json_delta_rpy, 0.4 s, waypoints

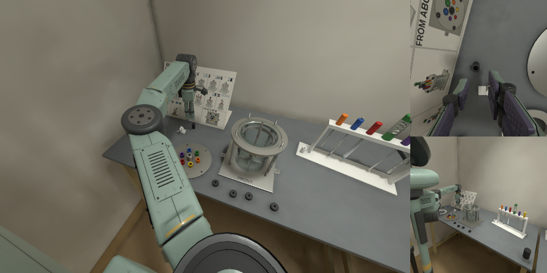R 801 336 884, -1 -1 -100, -95 -31 1, 30. Base. Head 22 45. Camera 232 30 1351, 66 26 -70, 37 -93 0

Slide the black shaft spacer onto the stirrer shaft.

{"arm": {"position": {"x": 1.6, "y": 1.6, "z": -10.3}, "rotation": {"roll": 0.2, "pitch": -0.1, "yaw": 0.3}}, "base": {"forward": -0.1, "left": -0.1, "turn_left": 0.0}}
